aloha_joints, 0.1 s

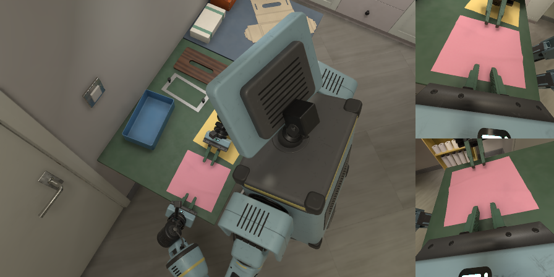R joints 27 23 -42 117 -117 63 -49, 305 27 16, -3 84 -55, 100 4 1, 26. L joints 2 48 -7 121 -88 65 -73, 297 207 16, 5 -81 -59, -100 -5 -1, 25. Torso joints 453. Base. Camera 158 395 1302, 15 -33 -93, -88 -47 3
[0.043, 0.833, -0.125, 2.106, -1.543, 1.139, -1.268, 0.23, 0.464, 0.410, -0.727, 2.040, -2.049, 1.104, -0.860, 0.23, 0.453, 0.000, 0.000, 0.000]

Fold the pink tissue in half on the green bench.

[0.045, 0.832, -0.131, 2.103, -1.555, 1.139, -1.267, 0.23, 0.467, 0.407, -0.730, 2.033, -2.056, 1.109, -0.858, 0.23, 0.453, 0.000, 0.000, 0.000]
